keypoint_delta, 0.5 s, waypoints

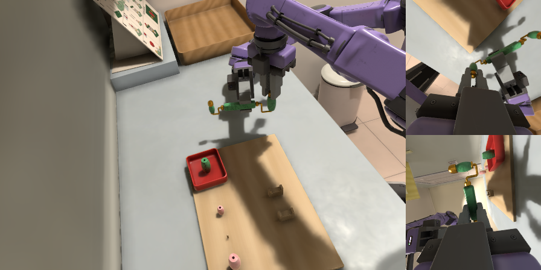R 22 495 574, -7 1 -100, 0 100 1, 19. L 85 458 566, 0 100 1, -70 -1 71, 15. Base. Camera 604, -13 71 69, 98 18 0

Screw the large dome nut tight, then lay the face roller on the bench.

R500499500500519500500482500 L500500501527500495475500504 B500500500
